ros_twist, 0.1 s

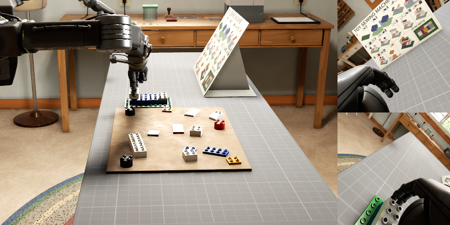R 508 45 49, 0 -1 -100, 26 97 -1, 58, tips 12 2 105, 20 72 106, 6 72 105, -8 36 47, -18 35 42. L 483 340 203, 0 0 -100, -100 1 0, 44, tips 13 -11 104, 20 -67 105, 5 -67 105, -9 -34 55, -18 -32 50. Base. Camera 75 -1644 565, 30 90 -32, 95 -31 0

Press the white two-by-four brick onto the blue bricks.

right_twist: {linear: {x: -0.014, y: 0.001, z: -0.001}, angular: {x: 0.00, y: 0.00, z: 0.00}}
right_gripper: {position: 0.043}
right_thumb: {thumb_x: 0.000, thumb_y: 0.000, thumb_z: 0.000}
right_index: {index_x: 0.000, index_y: 0.000, index_z: 0.000}
right_middle: {middle_x: 0.000, middle_y: 0.000, middle_z: 0.000}
right_ring: {ring_x: 0.000, ring_y: 0.000, ring_z: 0.000}
right_little: {little_x: 0.000, little_y: 0.000, little_z: 0.000}
left_twist: {linear: {x: 0.000, y: 0.000, z: 0.000}, angular: {x: 0.00, y: 0.00, z: 0.00}}
left_gripper: {position: 0.044}
left_thumb: {thumb_x: 0.000, thumb_y: 0.000, thumb_z: 0.000}
left_index: {index_x: 0.000, index_y: 0.000, index_z: 0.000}
left_middle: {middle_x: 0.000, middle_y: 0.000, middle_z: 0.000}
left_ring: {ring_x: 0.000, ring_y: 0.000, ring_z: 0.000}
left_little: {little_x: 0.000, little_y: 0.000, little_z: 0.000}
cmd_vel: {linear: {x: 0.000, y: 0.000}, angular: {z: 0.00}}
